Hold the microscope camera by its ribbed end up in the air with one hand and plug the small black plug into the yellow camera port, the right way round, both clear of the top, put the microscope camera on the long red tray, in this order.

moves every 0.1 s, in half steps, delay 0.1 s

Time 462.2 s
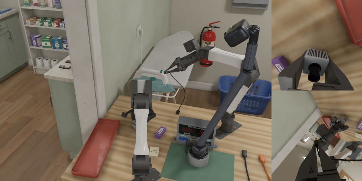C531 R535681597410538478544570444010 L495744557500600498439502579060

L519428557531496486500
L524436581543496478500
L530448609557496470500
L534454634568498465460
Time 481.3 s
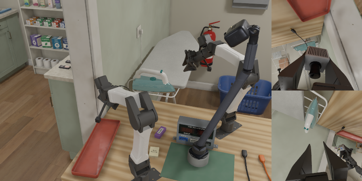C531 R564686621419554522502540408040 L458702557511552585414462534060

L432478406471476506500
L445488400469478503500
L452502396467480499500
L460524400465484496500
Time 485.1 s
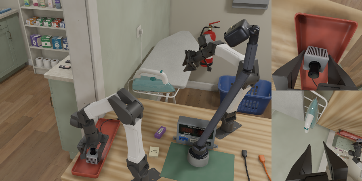C531 R564686621419554522502540408040 L439743495504599510402502520075

L501472502
L497454502500498500500
L495436503
L497424502
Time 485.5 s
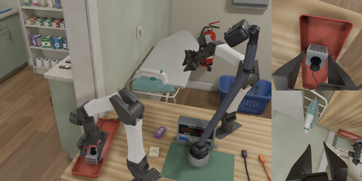C531 R564686621419554522502540408040 L440737495505599509402503520075

L499412498
L500410500
L503424501
L502448499
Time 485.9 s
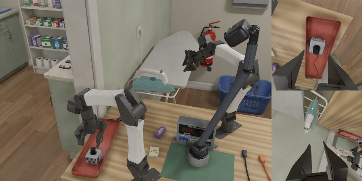C531 R564686621419554522502540408040 L439721495505599509402503520075

L503472498
L501486502
hold
hold
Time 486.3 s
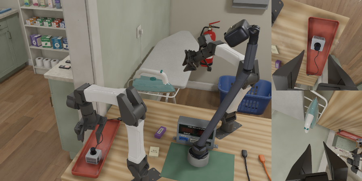C531 R564686621419554522502540408040 L440716495505599509402503520075

hold
hold
hold
hold
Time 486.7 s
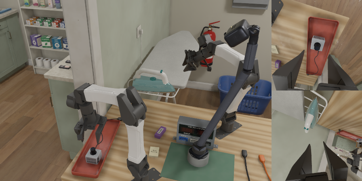C531 R564686621419554522502540408040 L440716495505599509402503520075

hold
hold
hold
hold
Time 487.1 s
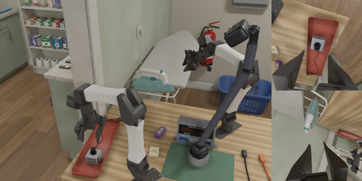C531 R564686621419554522502540408040 L440716495505599509402503520075

done
